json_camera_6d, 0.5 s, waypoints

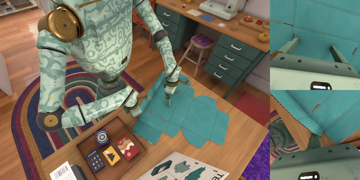R 5 123 793, 17 47 87, 48 73 -48, 0. L 230 44 887, 18 68 71, -51 68 -52, 110. Base. Camera 746, 0 -61 -79
{"right": {"position": [0.005, 0.123, 0.793], "rotation": [0.861, -0.498, 0.100, 0.480, 0.732, -0.484], "gripper": 0.000}, "left": {"position": [0.230, 0.044, 0.887], "rotation": [0.842, 0.270, -0.467, -0.510, 0.682, -0.525], "gripper": 0.110}, "base": [0.000, 0.000, 0.000]}

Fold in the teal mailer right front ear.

{"right": {"position": [0.069, 0.123, 0.781], "rotation": [0.981, -0.183, -0.063, 0.132, 0.872, -0.472], "gripper": 0.001}, "left": {"position": [0.229, 0.049, 0.894], "rotation": [0.842, 0.276, -0.463, -0.511, 0.682, -0.523], "gripper": 0.110}, "base": [0.000, 0.000, 0.000]}
